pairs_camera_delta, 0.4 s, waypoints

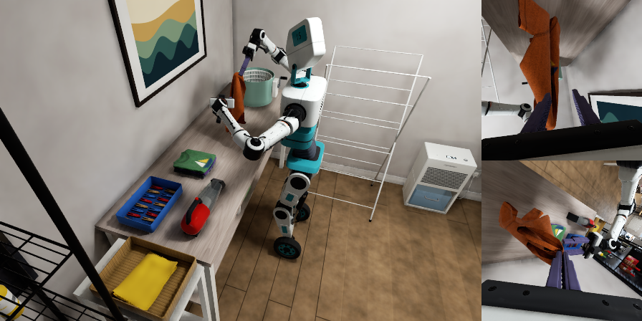R 1 -505 1672, -40 92 -5, 1 -5 -100, 3. L -89 -354 1650, 6 -35 94, -100 -4 5, 50. Base. Camera 1111, 0 -78 -62

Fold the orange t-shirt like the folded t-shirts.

R: position x=-5 y=-4 z=+6 rotation rx=+0.0 ry=+2.8 rz=+2.7 grip=-2 | L: position x=+1 y=+0 z=+2 rotation rx=+0.5 ry=-0.4 rz=-0.3 | base forward=+0 left=+0 turn_left=+0.0
